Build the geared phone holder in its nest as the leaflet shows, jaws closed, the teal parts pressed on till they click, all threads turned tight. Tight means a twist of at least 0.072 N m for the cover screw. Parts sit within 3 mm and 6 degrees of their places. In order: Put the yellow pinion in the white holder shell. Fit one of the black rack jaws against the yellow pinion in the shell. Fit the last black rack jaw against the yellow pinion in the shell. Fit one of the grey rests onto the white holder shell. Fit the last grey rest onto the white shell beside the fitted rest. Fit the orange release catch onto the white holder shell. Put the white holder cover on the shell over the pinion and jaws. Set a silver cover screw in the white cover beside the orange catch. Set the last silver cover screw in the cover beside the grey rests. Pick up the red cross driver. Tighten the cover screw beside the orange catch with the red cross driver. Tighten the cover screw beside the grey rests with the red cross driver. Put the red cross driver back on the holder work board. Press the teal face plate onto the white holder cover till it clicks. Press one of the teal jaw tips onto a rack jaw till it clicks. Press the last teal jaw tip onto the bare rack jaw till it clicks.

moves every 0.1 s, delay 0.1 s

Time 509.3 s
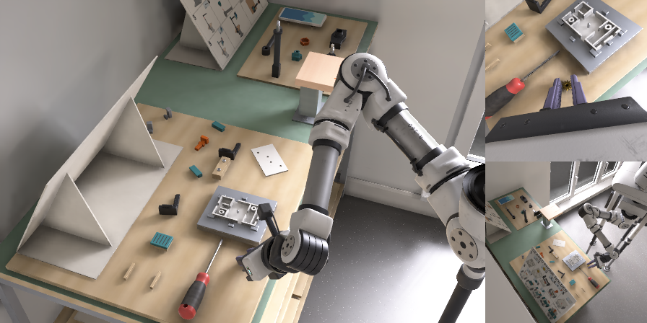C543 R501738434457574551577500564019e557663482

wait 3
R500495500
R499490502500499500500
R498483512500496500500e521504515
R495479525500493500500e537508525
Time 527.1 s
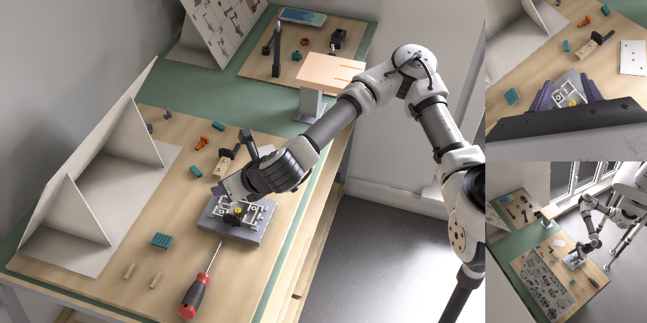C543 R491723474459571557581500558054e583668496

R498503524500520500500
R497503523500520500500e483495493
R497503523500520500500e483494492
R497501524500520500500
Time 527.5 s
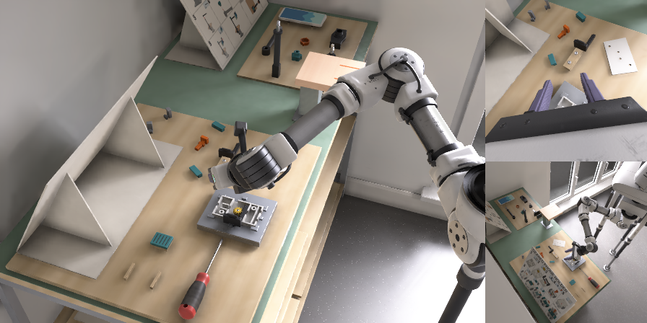C543 R490724483476571566594500533054e576667494

R498502523500520500500
R498503523500520500500
R498503523500519500500
R499504523500519500500
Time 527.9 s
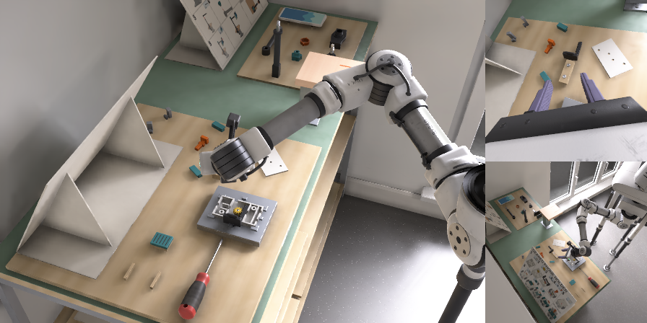C543 R489725492495571570600500506054e570669492

R499504522500520500500e485501493
R499504522500520500500e482500491
R499504522500519500500e484498491
R501507518500515500500e488499493
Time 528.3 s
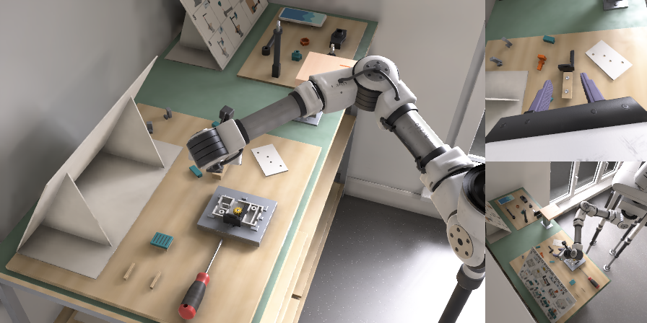C543 R489727501515571569598500479054e563670489

R502507514500511500500e491497494
R502505507500506500500
hold
hold
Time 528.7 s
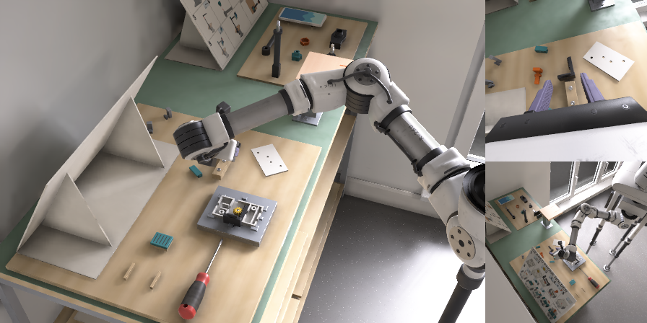C543 R489729506524571566594500466054e561669487

R500500501
hold
hold
hold
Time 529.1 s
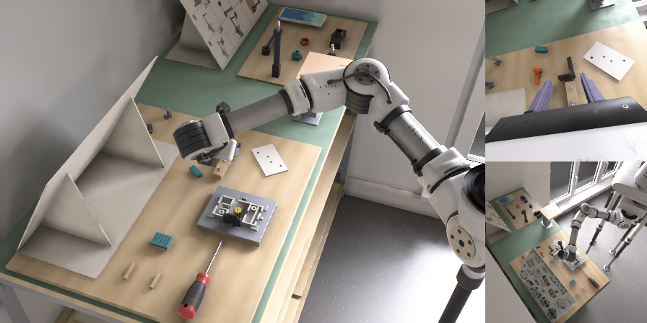C543 R489729506524571566594500466054e561669487

R501504503
R502509508500499500500
R504514513
R504515514500499500500
R504513512
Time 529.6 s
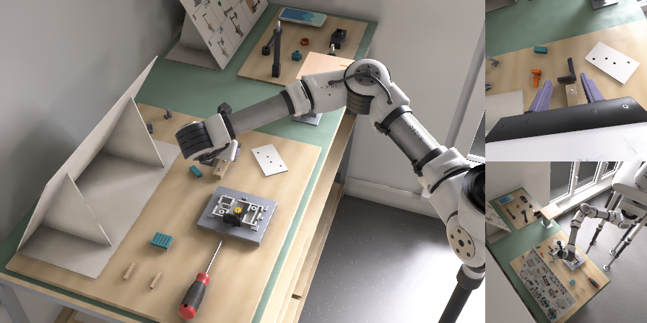C543 R491733510524571566594500467054e563671489

R503509509
R502505505
hold
hold
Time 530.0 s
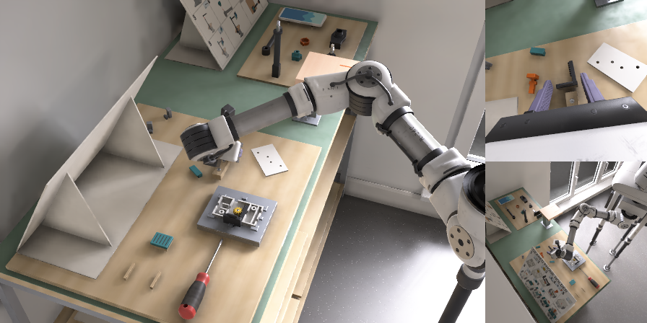C543 R492736513523571566594500467054e564672490

hold
R500500500500500500460
R500500500500500500460
R500500500500500500460
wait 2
R500500500500500500460
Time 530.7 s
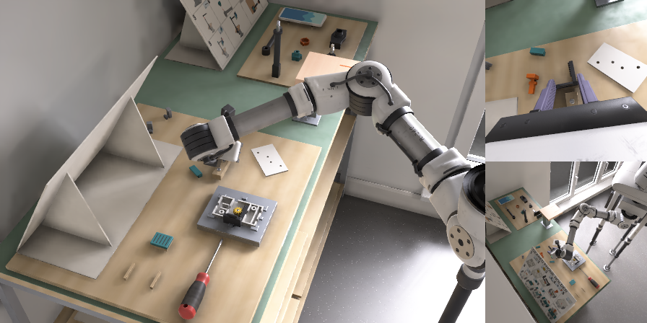C543 R492736513523571566594500467040e564672490

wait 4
R500495500
R500490500500499500500
R499488501500494500500
R499490503500488500500
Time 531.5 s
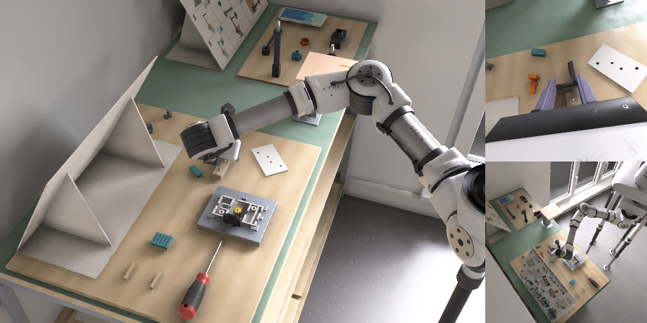C543 R492734513522571567595500468039e565670490

R499489504500483500500
R498488505500481500500
R498487505500479500500
R498488505500479500500
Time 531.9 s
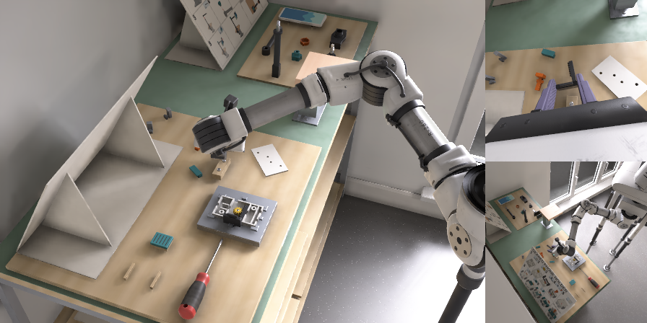C543 R491730514509571570599500487039e571667492

R498487505500479500500e530493508
R498487505500479501500e531505511
R499488504500479501500e532507511
R499488504501479500500
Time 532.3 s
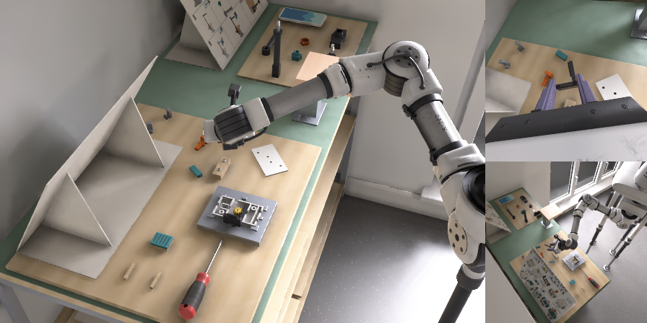C543 R490725516488571569599500517039e583664495

R498487504501479500500
R498488503500480500500
R499487503500480500500
R499487503500479500500
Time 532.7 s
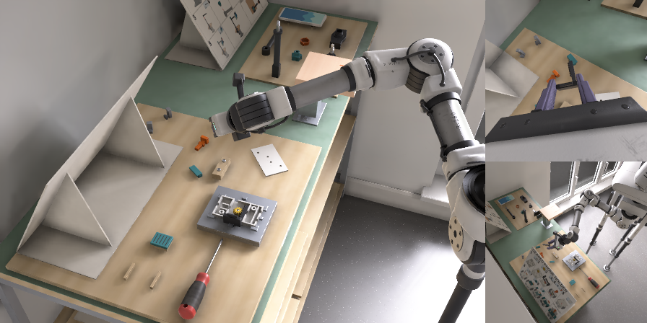C543 R489720518467571562588500547039e598664498

R499487503500479501500
R499488503500479501500
R499488502500479500500
R499487502500479500500
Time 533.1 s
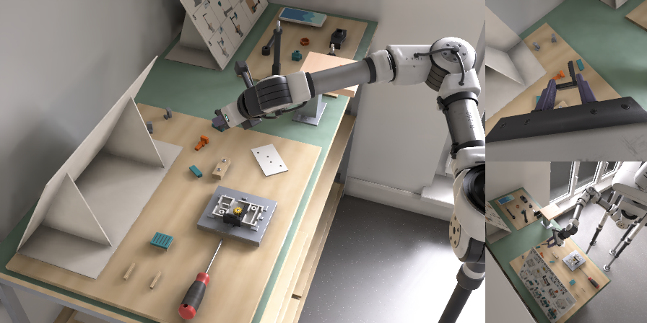C543 R489715519450571550571500571039e608665498

R500487502500479500500
R500487502500479501500
R500488502500479500500
R500488502500480500500
